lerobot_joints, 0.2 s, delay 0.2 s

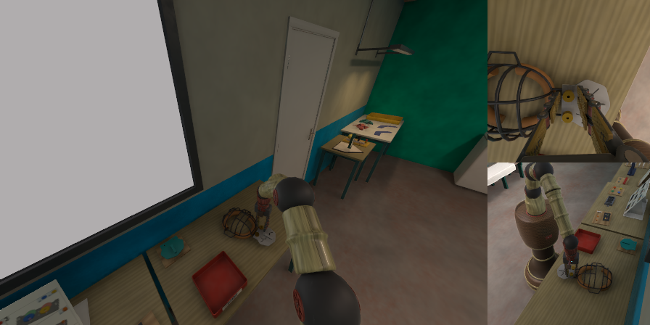R joints 9 33 25 76 0 45 -147, 687 -101 913, 0 0 -100, -67 -74 0, 37. Torso joints 255. Base. Camera 68 168 1770, 83 -21 -52, -24 -97 0
{"j1.pos": 8.8, "j2.pos": 33.0, "j3.pos": 25.5, "j4.pos": 76.0, "j5.pos": -0.2, "j6.pos": 45.2, "j7.pos": -146.7, "grip.pos": 28, "t1.pos": 254.9, "forward.pos": 0.0, "left.pos": 0.0, "turn_left.pos": 0.0}

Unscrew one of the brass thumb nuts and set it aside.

{"j1.pos": 8.8, "j2.pos": 32.7, "j3.pos": 25.4, "j4.pos": 75.9, "j5.pos": 0.0, "j6.pos": 45.9, "j7.pos": -94.8, "grip.pos": 28, "t1.pos": 254.9, "forward.pos": 0.1, "left.pos": 0.0, "turn_left.pos": 0.0}
